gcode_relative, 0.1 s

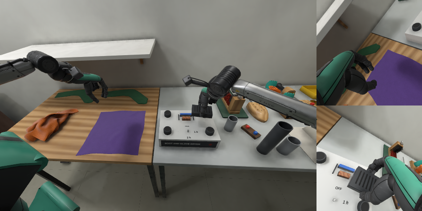R 577 70 163, -6 7 -100, 98 21 -4, 51, tips 15 11 124, 22 78 125, 6 78 125, -10 43 56, -22 42 51. L 400 480 234, 1 0 -100, -100 -1 -1, 24, tips 15 -27 125, 24 -66 125, 6 -67 126, -10 -40 66, -22 -39 59. Base. Head 27 33. Camera 138 41 537, 66 38 -65, 45 -89 -6

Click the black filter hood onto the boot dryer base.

T1 G91 G1 X1.1 Y18.2 Z-9.5 A0.2 B0.0 C2.3 S36.4
T2 G91 G1 X0.0 Y0.0 Z0.0 A0.0 B0.0 C0.0 S24.9
